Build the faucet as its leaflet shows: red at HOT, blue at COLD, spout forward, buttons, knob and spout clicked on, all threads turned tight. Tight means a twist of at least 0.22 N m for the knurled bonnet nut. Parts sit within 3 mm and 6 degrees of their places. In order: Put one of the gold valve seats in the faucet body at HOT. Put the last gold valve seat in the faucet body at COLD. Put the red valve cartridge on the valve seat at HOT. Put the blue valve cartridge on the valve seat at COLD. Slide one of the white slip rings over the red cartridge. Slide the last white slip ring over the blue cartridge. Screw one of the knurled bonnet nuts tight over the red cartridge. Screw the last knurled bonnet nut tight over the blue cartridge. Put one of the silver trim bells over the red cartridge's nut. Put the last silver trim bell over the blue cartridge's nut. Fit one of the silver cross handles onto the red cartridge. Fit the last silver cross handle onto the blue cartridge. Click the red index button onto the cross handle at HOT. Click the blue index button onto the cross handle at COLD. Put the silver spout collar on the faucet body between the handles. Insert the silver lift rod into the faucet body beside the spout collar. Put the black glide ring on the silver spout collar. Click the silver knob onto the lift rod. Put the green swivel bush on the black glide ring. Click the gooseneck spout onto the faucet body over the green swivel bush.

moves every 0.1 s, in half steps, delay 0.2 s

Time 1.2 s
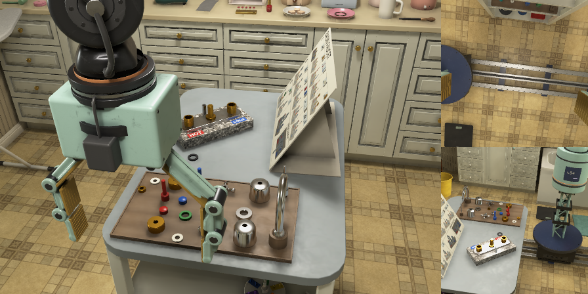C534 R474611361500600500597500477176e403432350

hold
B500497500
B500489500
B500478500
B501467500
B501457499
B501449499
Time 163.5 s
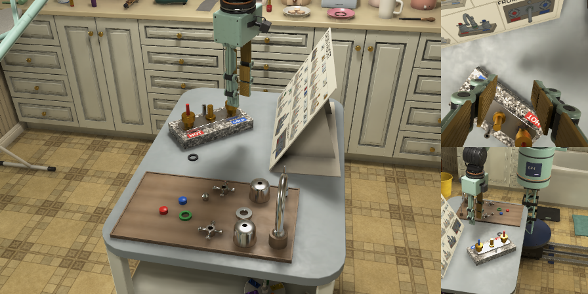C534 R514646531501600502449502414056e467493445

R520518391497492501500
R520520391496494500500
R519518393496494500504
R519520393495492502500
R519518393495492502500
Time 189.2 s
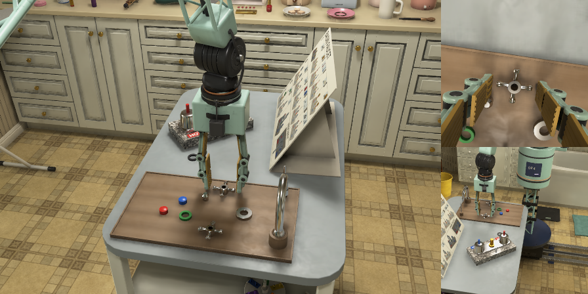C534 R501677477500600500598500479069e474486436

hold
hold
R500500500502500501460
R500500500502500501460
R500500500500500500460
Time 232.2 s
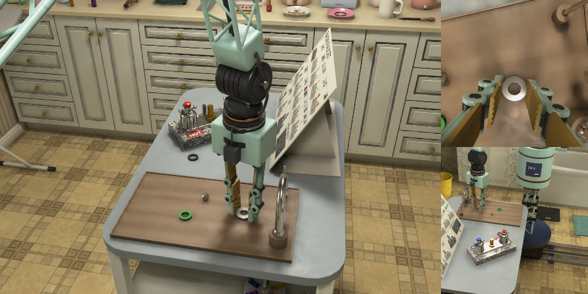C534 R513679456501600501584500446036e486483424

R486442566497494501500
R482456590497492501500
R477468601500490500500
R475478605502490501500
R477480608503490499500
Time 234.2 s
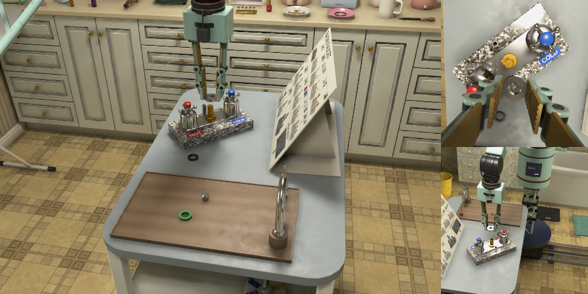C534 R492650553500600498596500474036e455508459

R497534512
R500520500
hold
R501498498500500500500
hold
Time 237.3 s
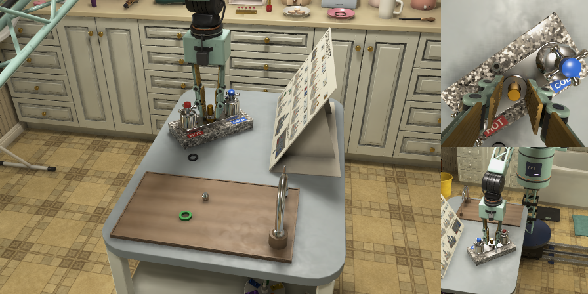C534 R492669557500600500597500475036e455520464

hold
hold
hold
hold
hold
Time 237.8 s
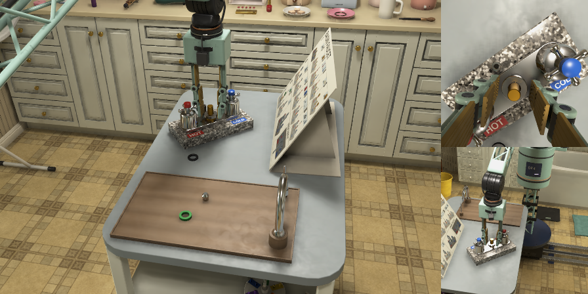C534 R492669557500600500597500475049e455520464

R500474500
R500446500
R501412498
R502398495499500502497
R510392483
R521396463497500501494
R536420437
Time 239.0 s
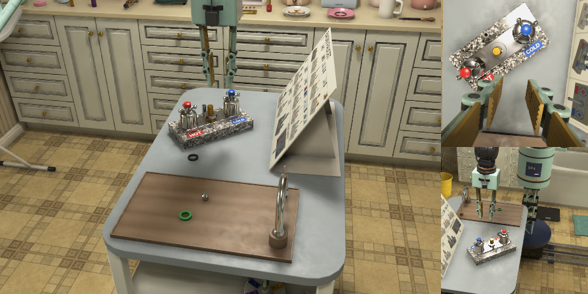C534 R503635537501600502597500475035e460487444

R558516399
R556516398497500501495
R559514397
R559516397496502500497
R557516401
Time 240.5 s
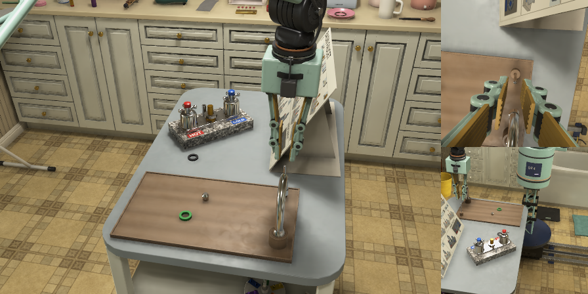C534 R538651473499600501597501475022e488476416

hold
R500520500
R500540500498498499500
R500556500
R499554502
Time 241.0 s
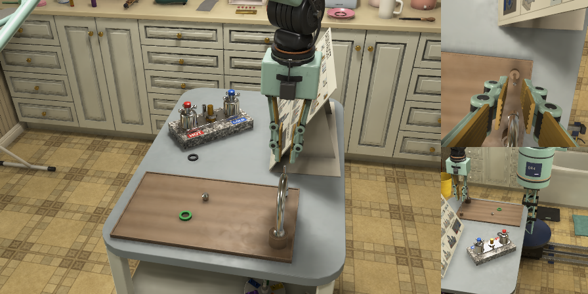C534 R538654473500600500597500475022e489479418

R500542500
R500530500
R499514497501500498500
hold
hold
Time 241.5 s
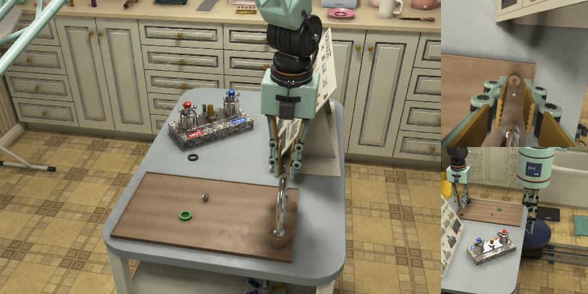C534 R538665473500600499597500476022e491485422

hold
R500500500500500500478
hold
hold
hold
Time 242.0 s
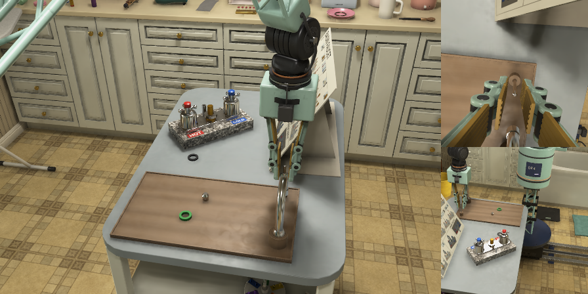C534 R538665473500600500597500476019e491485422

hold
hold
hold
hold
R502474501
R502446501
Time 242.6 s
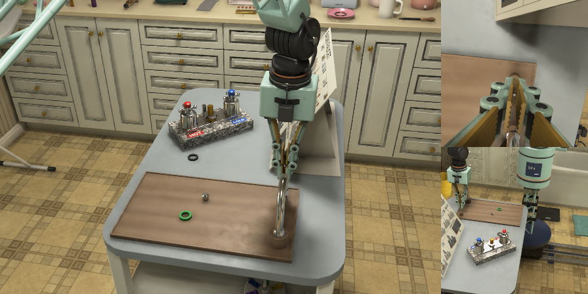C534 R538665473500600500597500476004e491485422

R499412502
R498398505
R487394520
R476400540
R463422564
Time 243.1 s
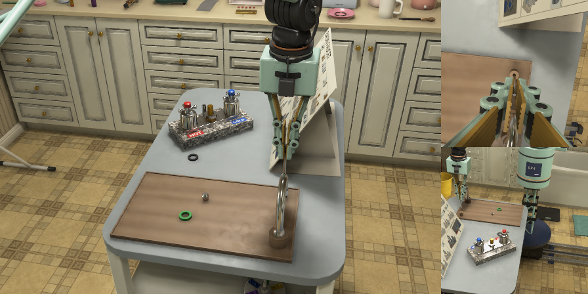C534 R537644474501600501597499476004e484472415

R452446584
R446474598
R443494604
R441506605
R441510603
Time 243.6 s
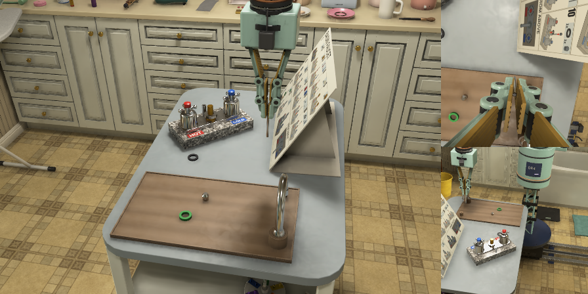C534 R526631495501600498597499475004e473471423

R440510602
R441512603
R440510602
R441510603
R442512601
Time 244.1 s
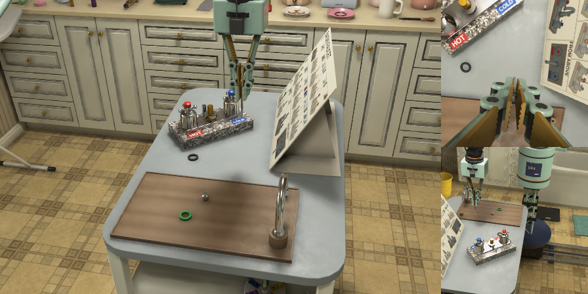C534 R511633522500600498597499475004e464482438

R441512603
R441512603
R441510603506500501500
R442514601
R445522596
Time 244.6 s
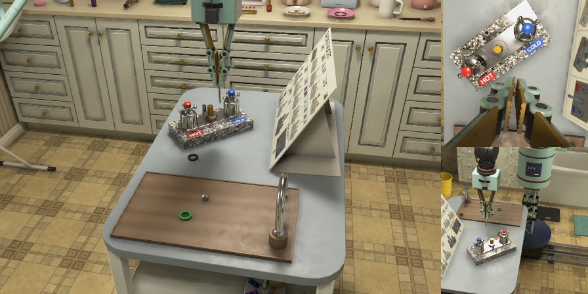C534 R496636548500600498597499475004e455497453

R456538579
R468552558
R484550530
R494540513
R499520502504500502500
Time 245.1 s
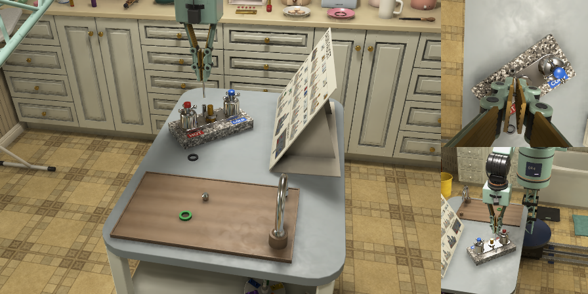C534 R486645566500600499597499475004e450515464

hold
hold
hold
hold
R499504497498500499500
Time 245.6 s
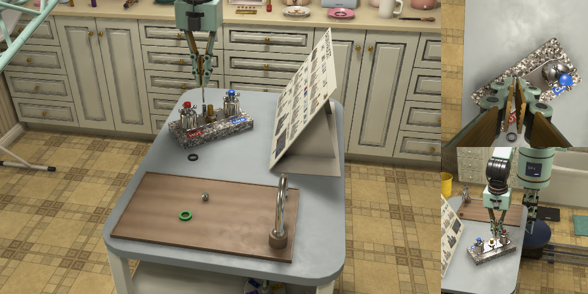C534 R486647566500600500597500475004e450516464

R499508497496500498500
R500512500
R499512502
R500512500
R500512500
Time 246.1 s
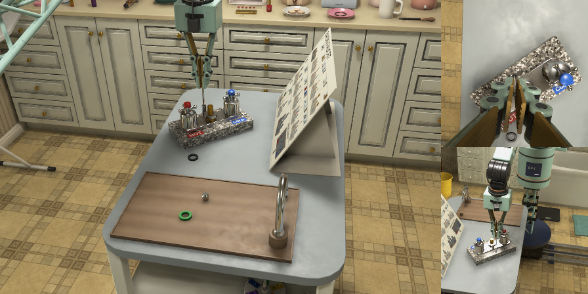C534 R486649566500600498597499475004e450518465

R500514500
R500520500
R500502500
hold
hold
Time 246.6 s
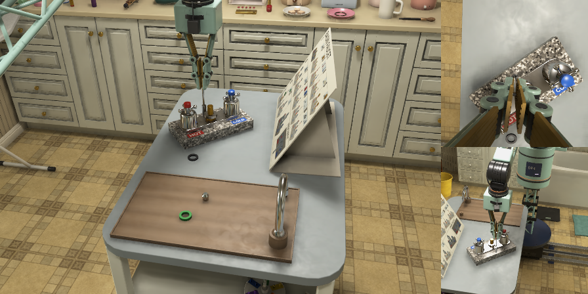C534 R486650566500600499597499475004e450518465

hold
hold
hold
hold
R501502498
hold
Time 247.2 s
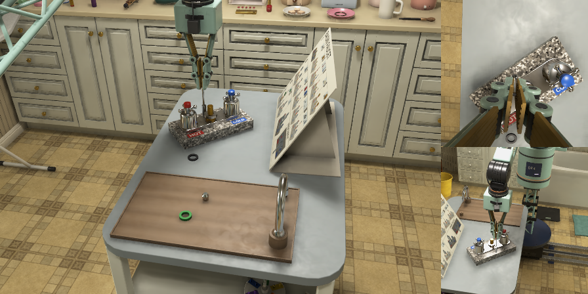C534 R486650566500600499597499475004e450518465

R503504499
R503504499
hold
hold
R501506498
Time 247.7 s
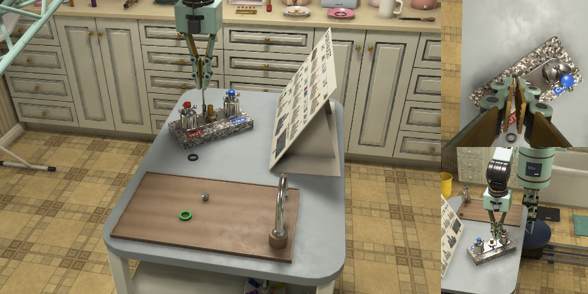C534 R486650566500600499597500475004e451518465

R501512498
R501516498
R501522498
R500502500
hold
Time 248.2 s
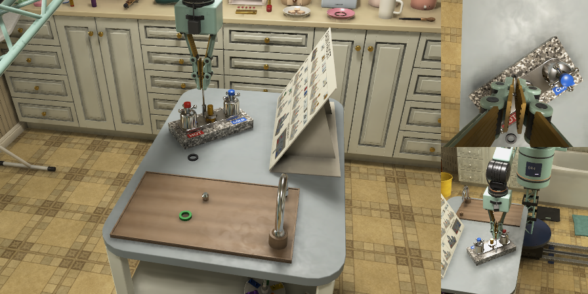C534 R487650566500600499597500475004e451518465

hold
hold
hold
hold
R501496498
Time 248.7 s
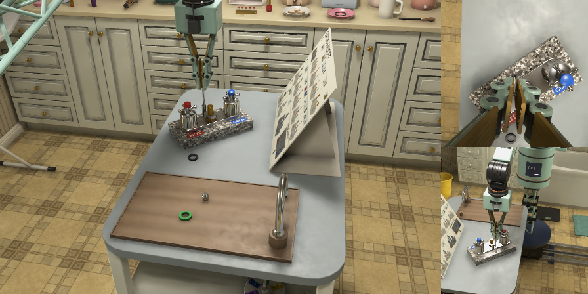C534 R487650566500600499597499475004e450518465

R501490498
R502490501
hold
hold
R500500500
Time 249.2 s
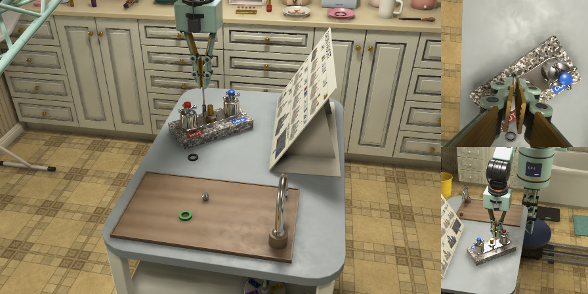C534 R487648566500600499597499475004e450517464

hold
R497502501
R497508503499500497500
R497512503500500496500
R499512502
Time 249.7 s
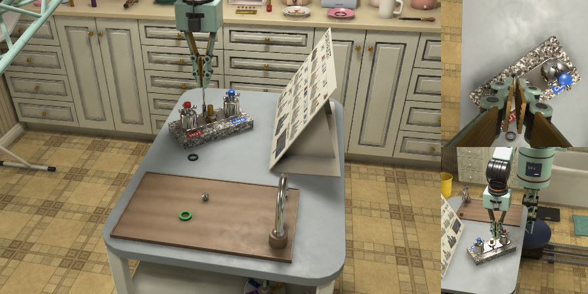C534 R487649566500600499597499475004e450518465

R500510500
R501512498
R501514498
R501512498
R500512500
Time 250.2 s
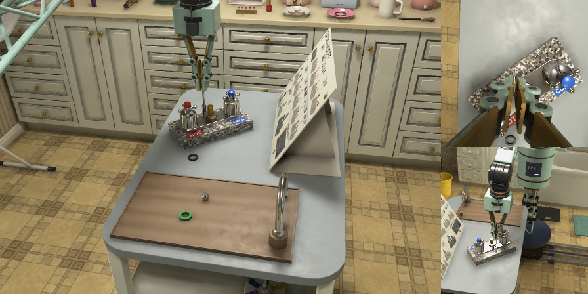C534 R486652566502600499597498475004e449519465

R500512500
R500512500
R500512500
R500512500
R500512500
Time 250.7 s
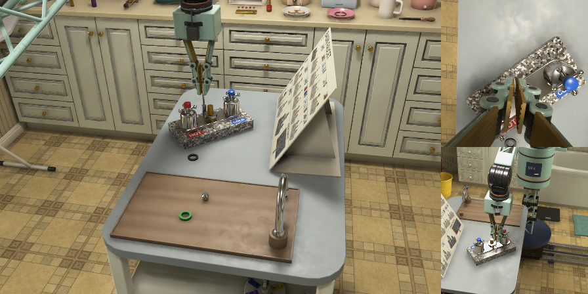C534 R486655566502600499597498475004e450521466

R500512500
R500512500
R501512498
hold
hold
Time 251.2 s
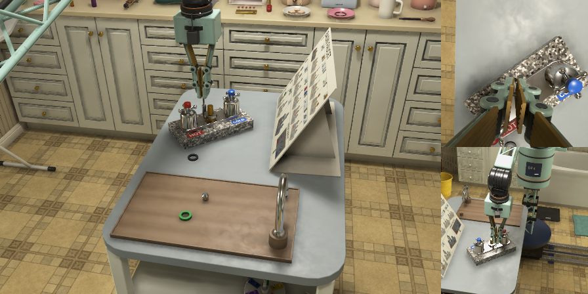C534 R486658566502600499597498475004e450523467

R500502500498500499514
hold
hold
R500500500500500500500
hold
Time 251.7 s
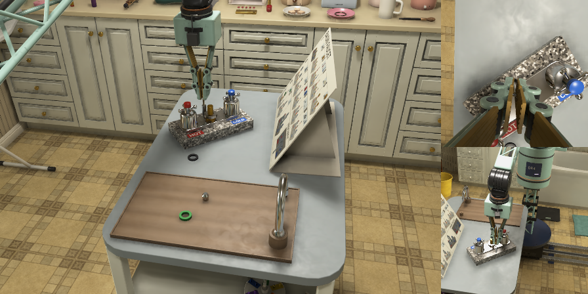C534 R486659566502600498597497475015e450523467

hold
hold
R500478500
R500452500
R500420496
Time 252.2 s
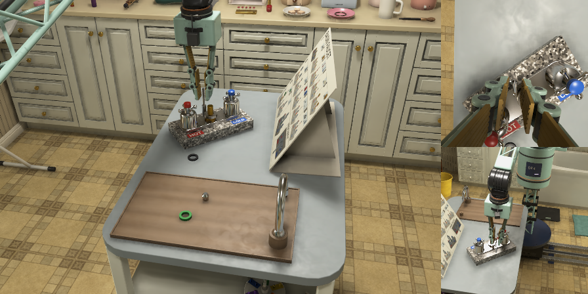C534 R486659566502600498597498475020e450522466

R499412487500500500507
R494424458499500502500
R489452425499500502512
R488494407
R486526404498500504506
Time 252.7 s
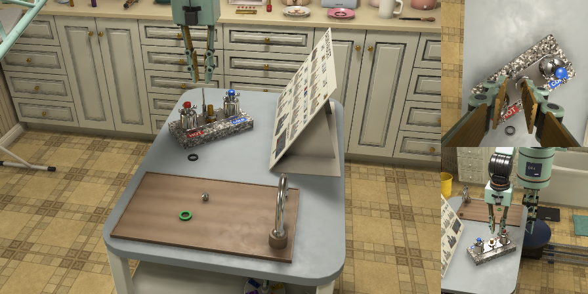C534 R485641560502600499597498475030e448503459

R487552407
R488560407497500503503
R488562409
R488564414
R488572423497500503500
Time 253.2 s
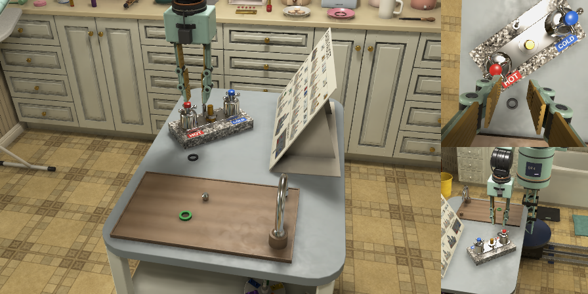C534 R482650536501600501597499475042e449489450

R490578432
R492578453
R495570472
R498554486
R500536496
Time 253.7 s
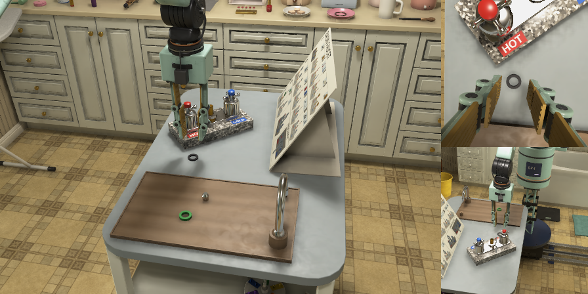C534 R479669520500600500597500475042e452493452

R500516500
R500504500
hold
R500500500
hold
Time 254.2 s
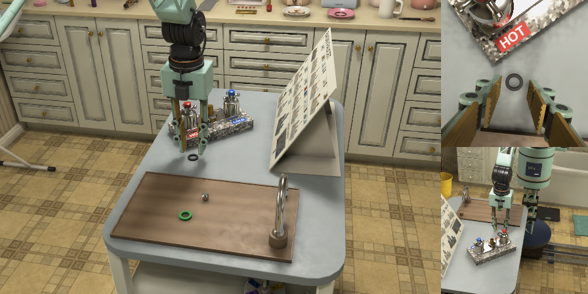C534 R479675518500600499597500475042e453496453

hold
R499516502
R500532504503500499500
R501538503
R500528500
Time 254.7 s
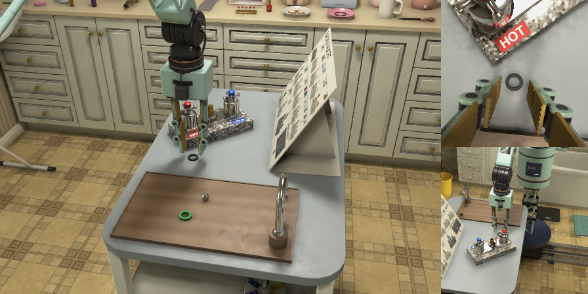C534 R479677519500600499597500475042e453499455

hold
R500504500
hold
R500502500
R500502500500500500490
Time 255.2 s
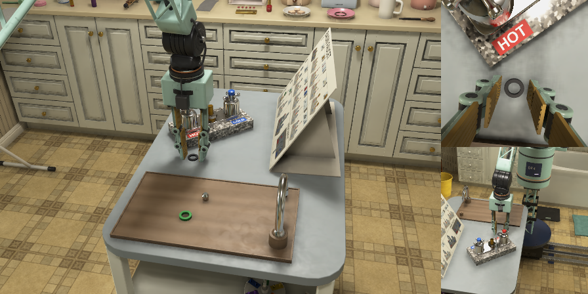C534 R479682519500600500597500475042e454501456

R500502500500500500490
R500502500500500500490
R500502500500500500464
hold
hold
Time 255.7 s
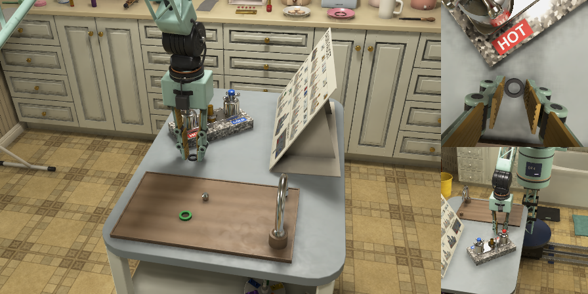C534 R479682519500600500597500475032e454501456

hold
hold
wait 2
R500480500
R499454502
R500424504
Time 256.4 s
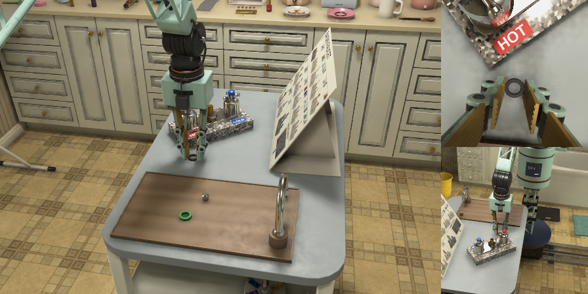C534 R479681519500600500597500475029e454500455

R504410511
R509404524
R514406539
R519420561
R525438577497500501500
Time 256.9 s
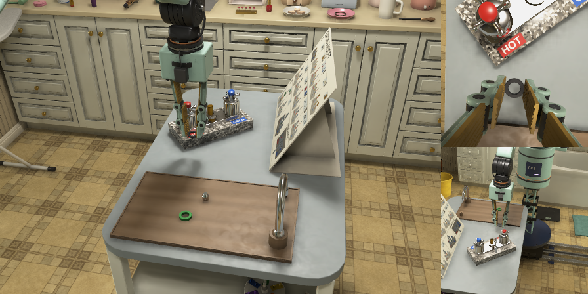C534 R481659523500600501597500475029e451487449

R530456590
R533474598
R533496600
R530514594
R522538573
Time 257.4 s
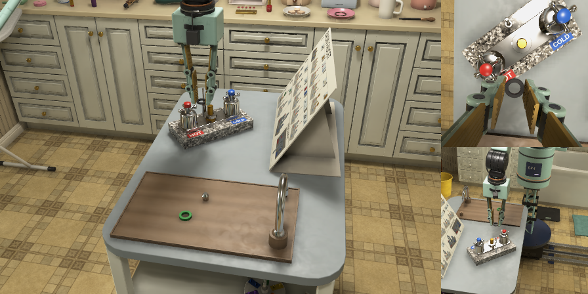C534 R488648545499600498597500475029e453499455

R514552548
R507550523
R503536508
R500518500
hold
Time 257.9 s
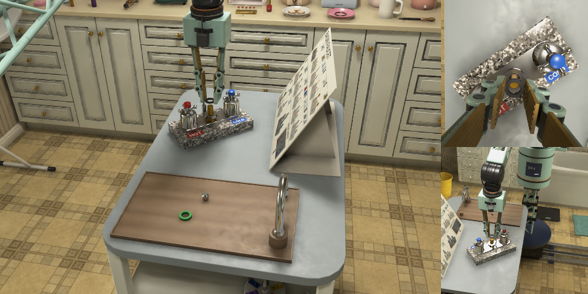C534 R492658556500600499597500475029e455515462

hold
hold
R499502502
R497506501
R497508503
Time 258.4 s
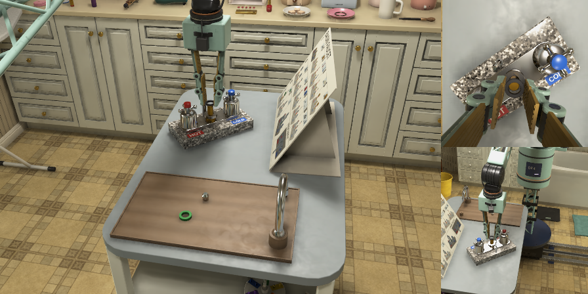C534 R492658556500600500597500475029e455514462

R499510502
R500510500
R500512500
R500514500
R500514500
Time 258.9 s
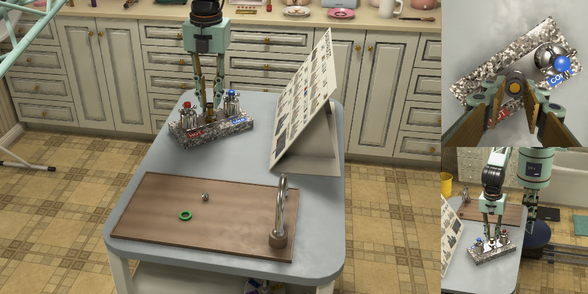C534 R492661557500600500597500475029e455516462

R500512500
R500512500
R500512500
R500512500
R500512500
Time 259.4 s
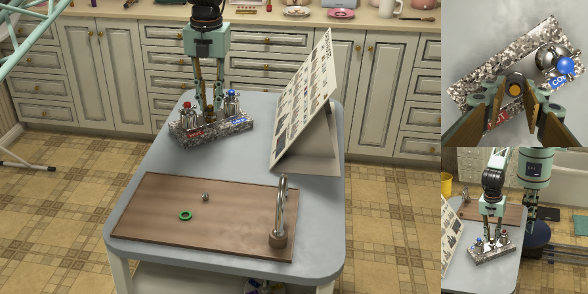C534 R492664557500600500597500475029e455518463

R500512500
R500512500
R500506500
hold
hold
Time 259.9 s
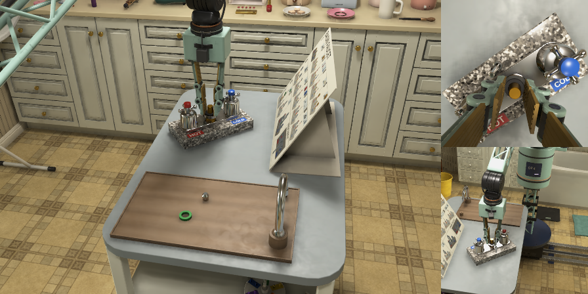C534 R492667557500600500597500475029e455520463

R500502500500500500511
hold
hold
hold
hold
hold
